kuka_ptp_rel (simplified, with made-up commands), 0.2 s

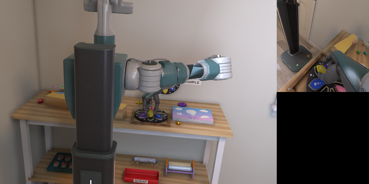R joints 94 61 -112 106 -53 69 110, 386 -178 48, -23 -9 -97, -26 96 -3, 13, tips 15 27 124, 15 64 126, 6 44 64, -10 41 58, -22 42 52. Torso joints 635. Base. Camera -934 -203 639, 94 7 -34, 9 -99 5

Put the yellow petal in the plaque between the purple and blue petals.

PTP_REL {A1 -0.72, A2 -0.21, A3 -0.07, A4 -0.55, A5 0.10, A6 -0.32, A7 -0.68}
GRIP(0.0)
